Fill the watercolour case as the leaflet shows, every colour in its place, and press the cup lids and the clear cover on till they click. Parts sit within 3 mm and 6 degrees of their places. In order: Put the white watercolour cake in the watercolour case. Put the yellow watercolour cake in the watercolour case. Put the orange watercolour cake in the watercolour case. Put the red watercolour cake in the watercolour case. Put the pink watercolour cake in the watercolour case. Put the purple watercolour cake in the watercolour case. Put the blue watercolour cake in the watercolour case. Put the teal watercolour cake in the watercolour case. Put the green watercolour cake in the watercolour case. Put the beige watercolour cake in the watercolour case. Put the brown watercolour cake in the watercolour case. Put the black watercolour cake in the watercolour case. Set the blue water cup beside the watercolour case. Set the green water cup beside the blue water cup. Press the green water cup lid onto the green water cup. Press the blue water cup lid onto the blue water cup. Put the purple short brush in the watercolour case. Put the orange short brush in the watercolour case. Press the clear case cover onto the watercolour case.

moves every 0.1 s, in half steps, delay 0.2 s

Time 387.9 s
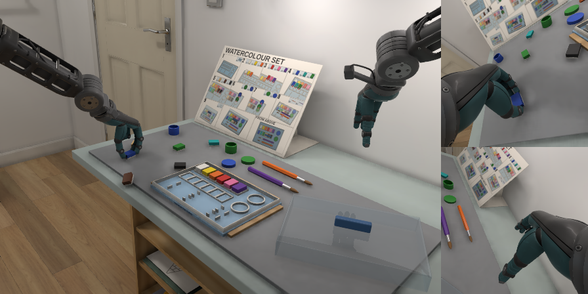C524 R585582461500600500519500598096t515488623i521606624m504606625r487607622e627476385 L437620510500600500443500418030t515477624i524432626m506432626r490460566e370513446

Lt501483496i499507498m500504497
L500490500i499508498m500506497r500500497
L504470498t501486497r500500497
L518456488500502500500
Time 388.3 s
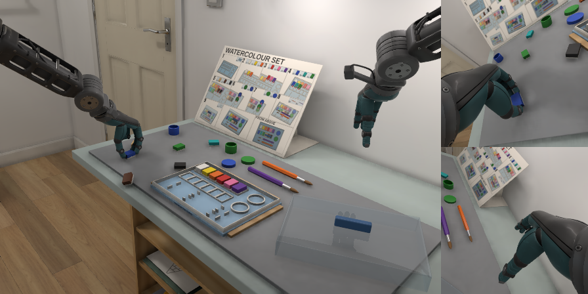C524 R585582461500600500519500598096t515488623i521606624m504606625r487607622e627476385 L437620509500600500443500418027t515474624i524432625m506431625r490460563e370512446

L543456471500506500500r500500497
L569468450500510500500
L592484434500514500500t502486497r500499497
L602496428500516500500
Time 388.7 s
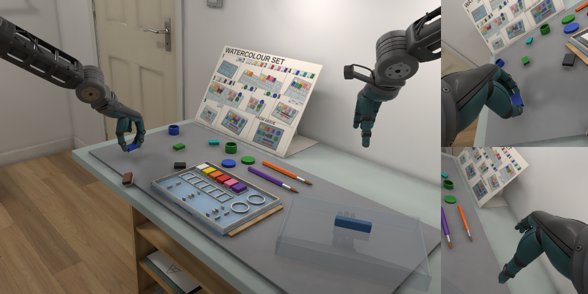C524 R585582461500600500519500598096t515488623i521606624m504606625r487607622e627476385 L444612504500600500440500420027t515474624i524432625m506432625r490460560e368510444

L604500426500516500500
L600498428500516500500r500499498
L594498432500516498500e543536479
L583500440500514498500e540532483
